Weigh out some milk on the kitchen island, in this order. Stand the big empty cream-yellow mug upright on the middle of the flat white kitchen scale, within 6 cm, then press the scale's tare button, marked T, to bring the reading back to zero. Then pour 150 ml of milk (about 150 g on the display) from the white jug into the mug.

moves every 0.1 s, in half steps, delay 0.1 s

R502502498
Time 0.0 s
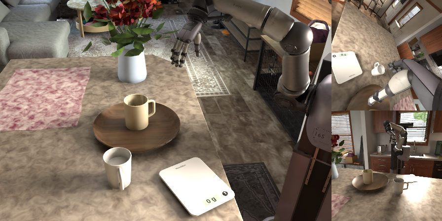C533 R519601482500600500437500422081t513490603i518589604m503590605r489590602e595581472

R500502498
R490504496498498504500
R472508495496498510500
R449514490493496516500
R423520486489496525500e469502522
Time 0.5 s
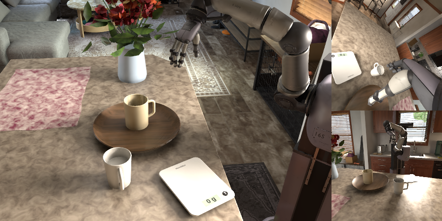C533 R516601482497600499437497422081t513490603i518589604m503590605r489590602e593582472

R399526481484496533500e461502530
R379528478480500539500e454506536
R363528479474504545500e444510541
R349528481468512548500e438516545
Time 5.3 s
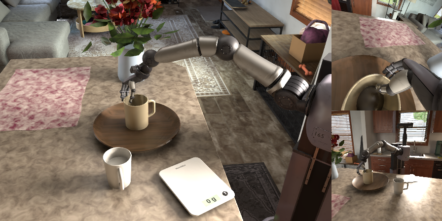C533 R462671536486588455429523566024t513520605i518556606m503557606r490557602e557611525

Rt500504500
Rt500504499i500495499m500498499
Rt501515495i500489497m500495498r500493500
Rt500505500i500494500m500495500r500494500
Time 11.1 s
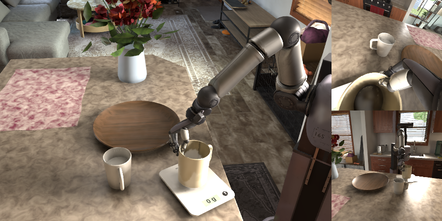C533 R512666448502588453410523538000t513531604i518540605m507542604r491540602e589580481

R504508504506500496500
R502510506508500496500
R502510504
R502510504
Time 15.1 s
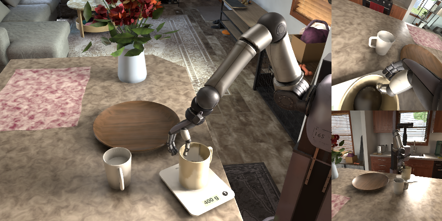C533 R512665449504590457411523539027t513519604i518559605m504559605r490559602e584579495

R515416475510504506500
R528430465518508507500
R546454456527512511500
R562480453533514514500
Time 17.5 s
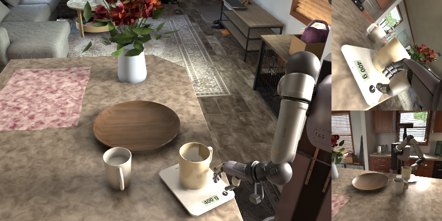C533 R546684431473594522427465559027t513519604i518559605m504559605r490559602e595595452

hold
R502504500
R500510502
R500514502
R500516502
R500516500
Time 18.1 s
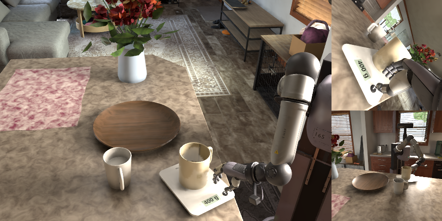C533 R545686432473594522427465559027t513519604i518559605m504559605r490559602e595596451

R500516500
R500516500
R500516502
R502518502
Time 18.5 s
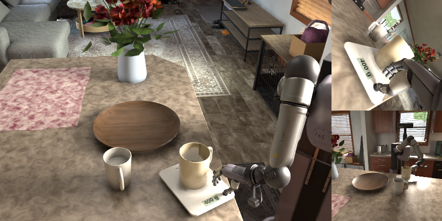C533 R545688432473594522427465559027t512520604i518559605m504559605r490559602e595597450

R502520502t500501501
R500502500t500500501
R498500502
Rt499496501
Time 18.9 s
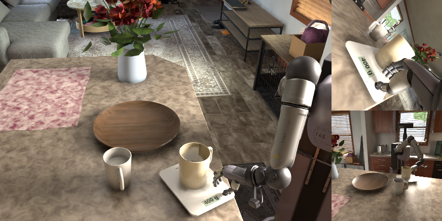C533 R545688431473594521427465559024t513522604i518559605m504559605r490559602e595598450

Rt500497501
Rt500497501
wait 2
R502498500
R502490500t500497500
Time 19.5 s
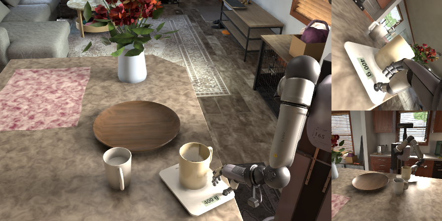C533 R545688432473594522427465559025t513521605i518559605m504559605r490559602e595597450

R504470498
R506450494498498500500
R509422488494496500500t500501499e516450545
R515400481492494500500e521442559
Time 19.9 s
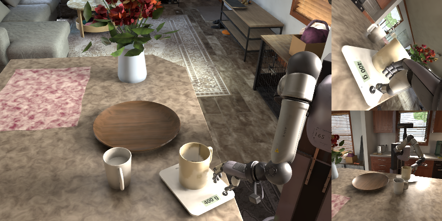C533 R546681431473594520427466559028t513518605i518559605m504559605r490559602e597593453

R517386473488492501500e525438567
R515380469484490501500t500501500e528442571
R501390476480486501500e520446575
R479404489476484501500
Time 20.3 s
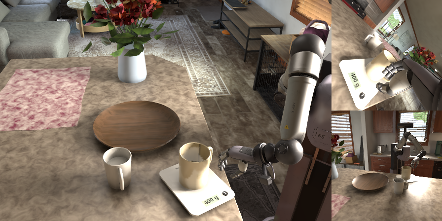C533 R547662426472595511423470557026t513520604i518559605m504559605r490559602e601584464

R448430509474482501500
R419454530470480503500
R394474545468478504500e460476590
R379488556466478504500t500496500i500503500m500503500r500504500e449484595
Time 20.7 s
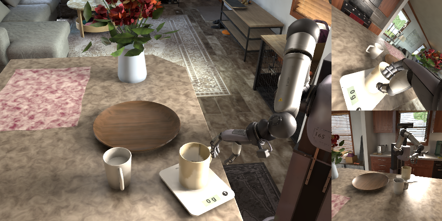C533 R536652428470595493418478553026t513520604i518559605m504559605r490559602e598578477

R371496562466476502500t500488500i500512500m500512500r500512500e441494597
R369500565466476502500t500480500i500519500m500520500r500520500e439502595
R369500565466476502500t500475500i500525500m500524501r500524500e437512593
R367500565466476504500t500479499i500519499m500520500r500520499e433522593
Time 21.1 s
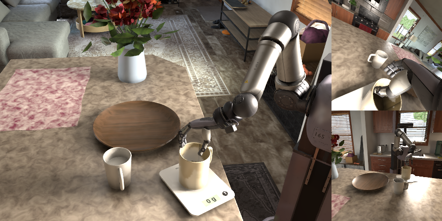C533 R515651438472592471411487544063t513502605i518578606m504577606r490578603e588578492

R367500565464478504500i500511498r500512499e429532594
R365500565464478504500
R367502565466478504500e432548575
R367504565466476504500e428562578
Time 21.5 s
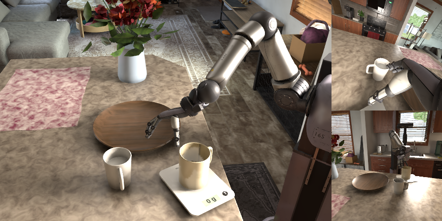C533 R493651447477583450406494534081t513490603i518586605m504589605r490590602e576584506

R375512562466476504500e421588594
R383524560464476504500e412630620
R399546557462476504500e414666626
R416568550462476504500
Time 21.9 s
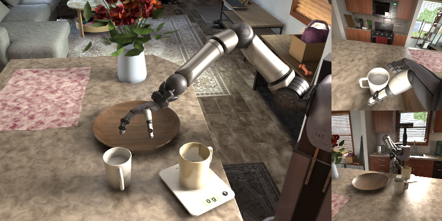C533 R473653456484571432402499522081t513490603i518585605m504589605r490590602e562602523

R438582541464476504500
R458588532468480504500
R473576527476484503500
R483558525482490503500
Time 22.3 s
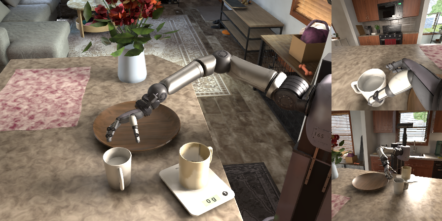C533 R465666461493557418400501509081t513490603i518585605m504589605r490590602e554633535

R491534518
hold
hold
hold
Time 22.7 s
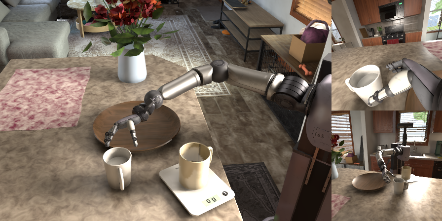C533 R463670464494553416400500507081t513490603i518585605m504589605r490590602e554638536

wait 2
R502500498
hold
Rt500498500i500506498m500501500
Rt500492496i500513494m500506497r500503499
Rt500485491i500519489m500514492r500510495
Rt499483488i500517488m500515490r500514492
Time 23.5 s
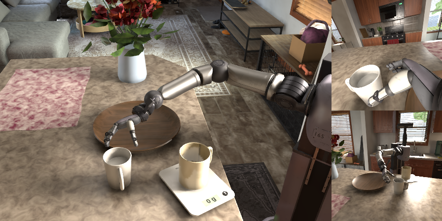C533 R463670463494553416400500507081t512485601i518592603m504592604r490591601e554638535

Rt498487489i500515488m500515489r500515490
Ri500511490m500510492r500509493
Rt501496496i500505495r500508493
Rt502498499
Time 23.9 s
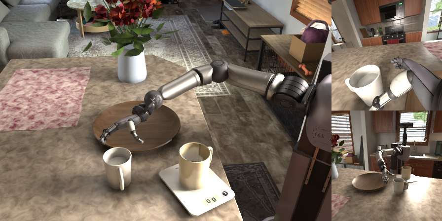C533 R463670463494554416400500507081t511470590i518610590m504609592r490607592e554638535

R502502498
R500508490
R499514478t500502502i500498502m500498502r500498501
R498528456t500504503i500497502m500498501
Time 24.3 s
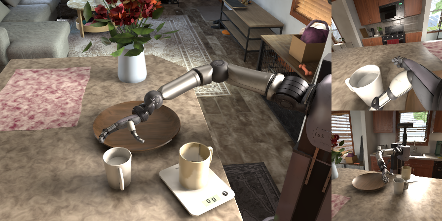C533 R463670463494553416400500507081t513469589i518610590m503611591r490611588e553637534

R497540438t500501500i500498501m500498501
R497546430t500503503i500495504m500495504r500496504
R497546432t500503503
R497536446m500496504r500496504
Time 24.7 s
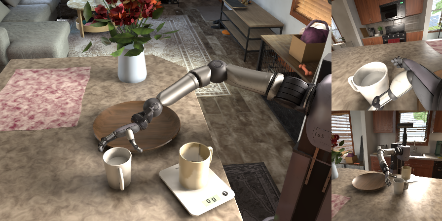C533 R463676454494554416400500507081t513472592i518606593m504607594r490607591e550636526

R500526464t500502502i500497503m500497503r500497503
R501516480t500502502i500498502
Rt500502501
Rt500506503i500495503m500497501r500499500
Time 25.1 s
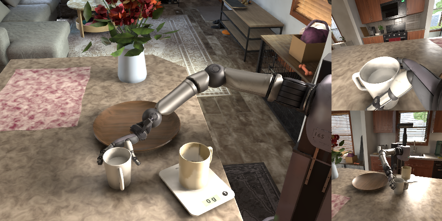C533 R462680448494554416400500507081t513475595i518603596m504603598r490604594e548637522

Rt500501500m500496502r500495503
Rt500505504i500488507m500489507r500487507
Rt500499500i500499500m500488507r500487507
Rt500497498i500502499m500488505r500488505
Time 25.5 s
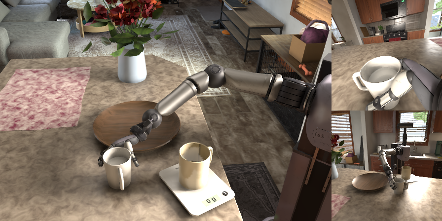C533 R462680448494553416400500507081t513479598i518596601m504596602r490596599e548637522

Rm500487502r500489502
Rm500489501r500488501
Rr500488500
Rt500511506i500491504m500497501r500503500
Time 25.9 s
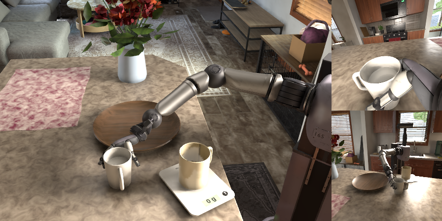C533 R462680448494553416400500507081t513475595i518600598m504584605r490582602e548637522

Rt501527510i500481506m500493500
Rt503542509i499473506m500488499
Ri499479503m500485499r500501500
Rt501534502i500476504m500473496r500493501
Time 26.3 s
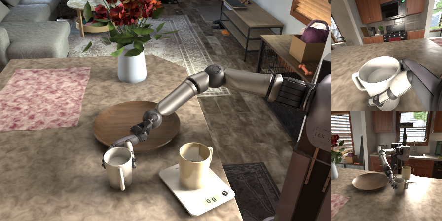C533 R463680448494553416400500507080t514491603i517585603m503583605r490586602e548637522

Rt499541499i500473504
R500502498500500500500m501473496
Rm501475496r500496500
hold
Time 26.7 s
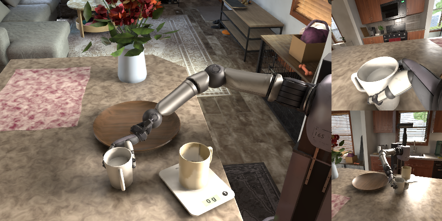C533 R462680448494553416400500507080t514490603i517584605m503580606r490580603e548637522

Rt498542500i499473503r500496500
hold
R500498498
R500492498t498541500i500470503r500495500
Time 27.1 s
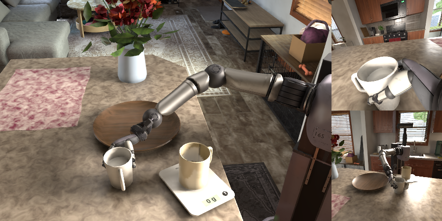C533 R462680448494553415400500507081t514490603i517587605m504581606r490579603e548637522

R500480498
R502466502500498500500
R509448512502494500500t499540501
R517434523502490500500
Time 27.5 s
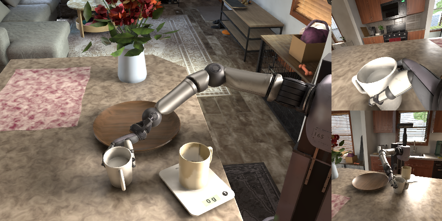C533 R462677448495554416400500506081t510490603i518586605m503581606r489580603e549634523

R526422537504486500500t502539501r501494500
R534418546504480500500
R543418556506474500500
R551424562508468498500t503539501i498470502r500493501e525544561
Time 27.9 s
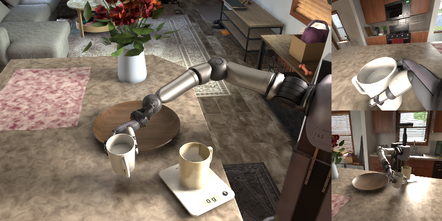C533 R466665454502555417400501498081t510490603i518586605m503581606r489580602e552632531

R559432563510466498500
R565444563510464498500
R571454559510462498500t504539501i499472502m501474496
R577464550510460498500e513540523
